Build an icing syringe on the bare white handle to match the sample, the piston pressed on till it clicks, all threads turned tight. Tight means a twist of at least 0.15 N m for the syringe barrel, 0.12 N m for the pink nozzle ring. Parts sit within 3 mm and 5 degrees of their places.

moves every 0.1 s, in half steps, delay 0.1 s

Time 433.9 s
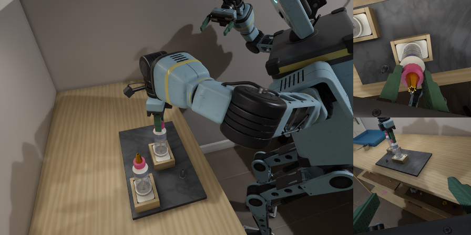C539 R542586510448544427419502559110e618621570 L487626390500600500523500597031e536566330

L500504500500618498500e496516497
L500504500500618500500
L500504500502618500500
L500504500500618500500
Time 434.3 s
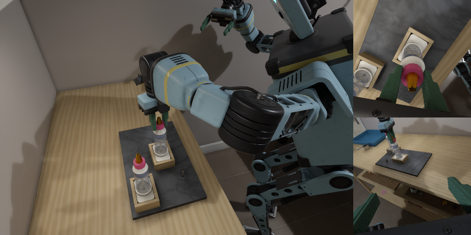C539 R542586510448544427419502559110e618621570 L487626390500600500594500534031e535568329

L500504500500618500500e496516497
L500504500500618498500
L500504498500618498500
L500504500500616500500
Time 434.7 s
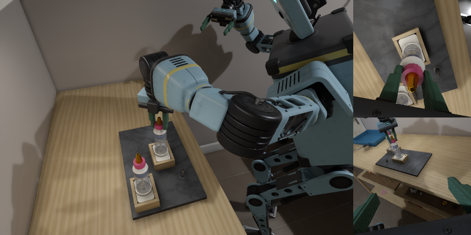C539 R542586510448544427419502559110e618621570 L487626390500600500586500450031e534571329

L500504500500618500500e498514496
L500504500500618500500
L500504500500616498500
L500504500500618500500
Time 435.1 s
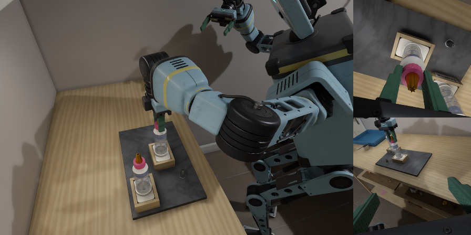C539 R542586510448544427419502559110e618621570 L487626390500600500517500401031e534572329

L500504500500600500500e498510498
L500504500500554500500
hold
L500504500500502500500
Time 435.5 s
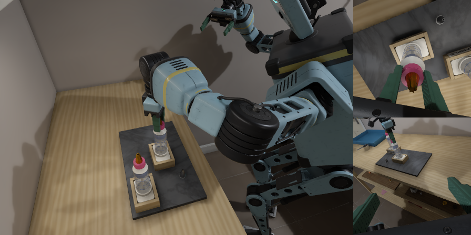C539 R542586510448544427419502559110e618621570 L487626391500600500471500404031e534573328

hold
hold
L500504498500500500511
hold
L500504500500498500500
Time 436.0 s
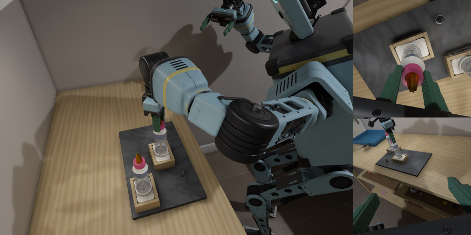C539 R542586510448544427419502559110e618621570 L487626391500600500470500405034e534573328

hold
L500500500500482500500
L500500500500436500500
L500498500500398500500
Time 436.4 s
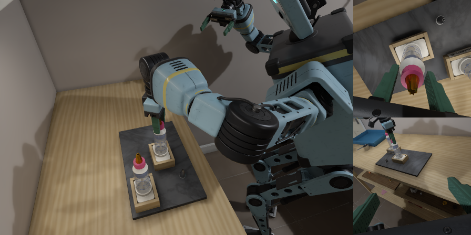C539 R542586510448544427419502559110e618621570 L487627390500600500476500403042e534573328

L500498500500384500500e500494502
L500500500500384500500
L500500500500382500500
L500500500500382502500e502496500
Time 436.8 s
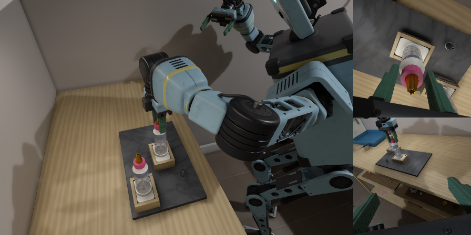C539 R542586510448544427419502559110e618621570 L487626390500600500562500421042e534571329

L500498500500382502500
L500500500502382500500
L500498500502382500500
L500500500500382500500e502492502
